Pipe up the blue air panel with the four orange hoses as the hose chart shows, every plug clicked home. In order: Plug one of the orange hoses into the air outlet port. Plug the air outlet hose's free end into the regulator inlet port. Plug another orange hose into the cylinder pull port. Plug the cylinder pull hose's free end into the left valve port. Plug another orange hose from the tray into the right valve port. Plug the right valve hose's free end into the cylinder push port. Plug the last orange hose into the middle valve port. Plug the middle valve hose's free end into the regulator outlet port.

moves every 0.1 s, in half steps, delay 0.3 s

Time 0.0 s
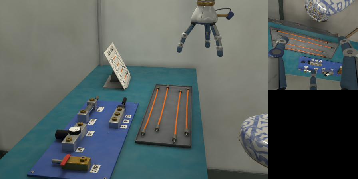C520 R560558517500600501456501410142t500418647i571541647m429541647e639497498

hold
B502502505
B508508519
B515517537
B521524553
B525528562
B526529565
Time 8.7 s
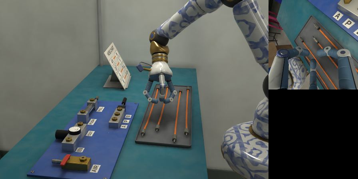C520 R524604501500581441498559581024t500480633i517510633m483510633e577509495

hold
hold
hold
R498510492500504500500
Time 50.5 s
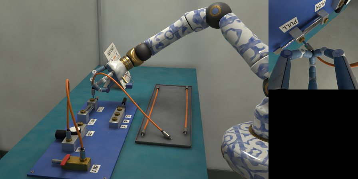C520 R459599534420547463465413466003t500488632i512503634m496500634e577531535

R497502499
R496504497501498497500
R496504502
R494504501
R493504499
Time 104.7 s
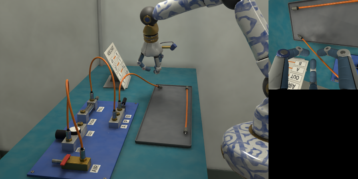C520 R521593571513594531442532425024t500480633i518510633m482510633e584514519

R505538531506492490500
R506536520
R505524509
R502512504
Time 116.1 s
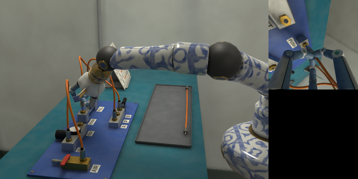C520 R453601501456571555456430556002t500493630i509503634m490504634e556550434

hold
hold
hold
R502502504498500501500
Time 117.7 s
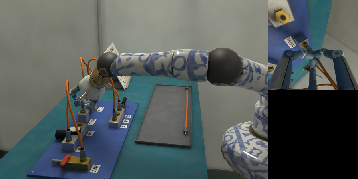C520 R453603503455568558457427553002t500493630i509504634m490504634e555552433

hold
Rt500502499i490496493m510496493
R500512500t500506497i486493489m515493489
R500520500t500506496i484493488m516493488
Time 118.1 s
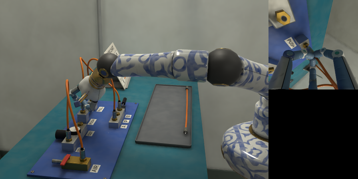C520 R453603503455568558457427553002t500493630i509504634m490504634e555552433

R498526501t500506496i484492487
R498530501m516492487
R499532503
R501534502t500505497
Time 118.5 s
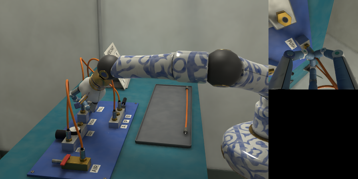C520 R453605503455568558458427553002t500495630i509505634m490505634e555553433

R499534503
R499530503
R499520503
R499510503
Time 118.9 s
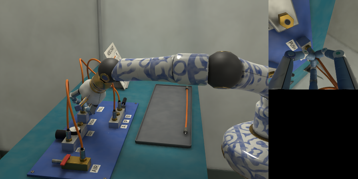C520 R453606503454567558458426552002t500497628i510507633m490507633e555554433

R499502503
R499494503
R499494503
hold
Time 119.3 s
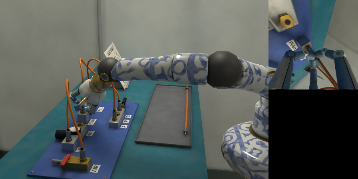C520 R453606503455568558457427553002t500496629i510506633m490506633e555554433

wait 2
Rt500504497i485493488m514493488
Rt500497500i494498494m505498494
Rt500489503i504504498m496504498
Rt500487503i508507499m492506499
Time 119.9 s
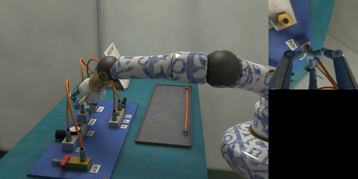C520 R453605503455568558457427553002t500494630i510504634m491504634e555553433

Rt500487503i508508500m491507500
Rm494504501
Rt500498500i502501500
Rt500501500m500500501
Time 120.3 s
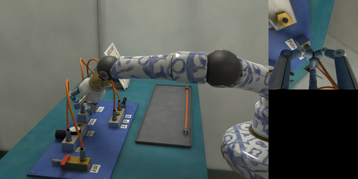C520 R453605503455568558457427553016t500483632i514508632m486508632e555553433

hold
Rm501500500
R503496496
R507490492
R510484485
R511480478
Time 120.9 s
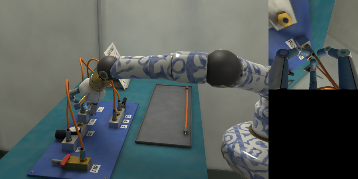C520 R453605503455568558457427553024t500480633i518510632m483510633e555553433

R513478468497500499500
R518476457496502497500
R528478446488506495500
R539484438479512491500
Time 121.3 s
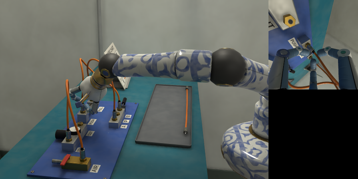C520 R455601499455568558457427553024t500480633i518510632m483510633e558551430

R555490441472514490500
R569492452469516489500
R579494469467516488500
R578498485466518487500
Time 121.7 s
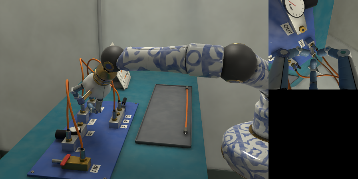C520 R462598487461576552458435563024t500480633i518510632m483510633e564545427

R577502500466518487500
R582502509467516486500
R589502514466516487500
R592502519466518487500
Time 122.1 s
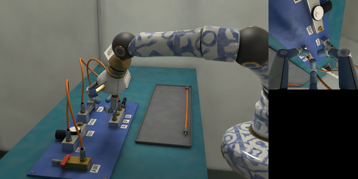C520 R478597481473589536462455581024t500480633i518510632m483510633e572534429

R593504521466518487500
R594504523466516487500
R592504523467516486500
R593506525467518486500
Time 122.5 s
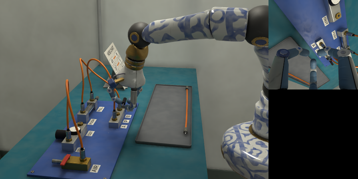C520 R495598483482597519469476592024t500480633i518510632m483510633e577525434

R594508527467518486500
R595508529466516487500
R593508530466516487500
R593508530466516487500
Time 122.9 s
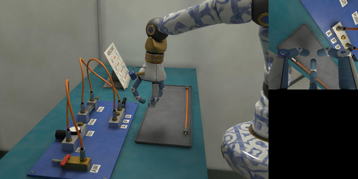C520 R517600487493600493481505598024t500480633i518510632m483510633e584513446

R580516523471514488500
R559532514479510491500
R538540503487508493500
R516538496
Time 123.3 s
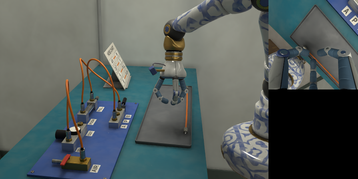C520 R537601492499595470494530595024t500480633i518510632m483510633e587507458

R506528494
R501514497
hold
hold
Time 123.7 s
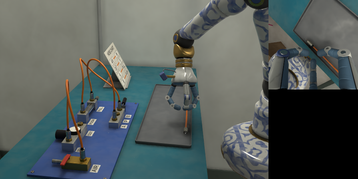C520 R544609492500592462499538592024t500480633i518510632m483510633e583508460

R500508487504504500500
R500518470509508500500
R501526454512510501500
R500530450513512500500
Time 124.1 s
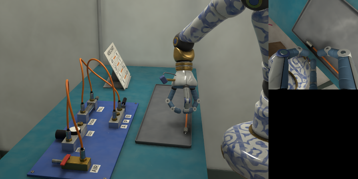C520 R544610492500593462500538593024t500480633i518510632m483510633e583508459

R501530459512510501500
R501528477507506501500
R500526491
R497520499500502500500
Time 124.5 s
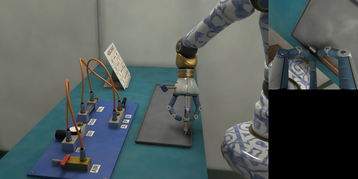C520 R543615484498595470506530595024t500480633i518510632m483510633e587509451

R494512501
R492506502
R488504502
R484504504
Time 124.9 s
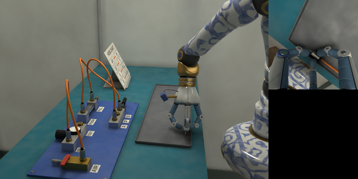C520 R543621481497596473509527596024t500480633i518510632m483510633e585511448

R480504506
R475502509
R473502512m500501500
R473500512
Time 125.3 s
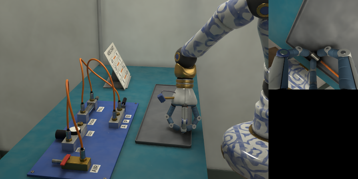C520 R540622482498596473509527596024t500480633i518510632m483509632e582513448

R474498511
R476498510e485506510
R485494506
R496488502
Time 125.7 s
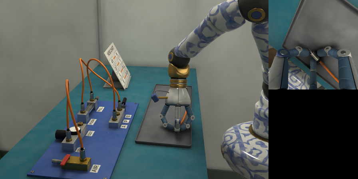C520 R535622484498596473509527596024t500480633i518510632m483510633e578515448

R504488503498502501500
R506490508494506501500
R508490516490512503500
R509490525486516503500
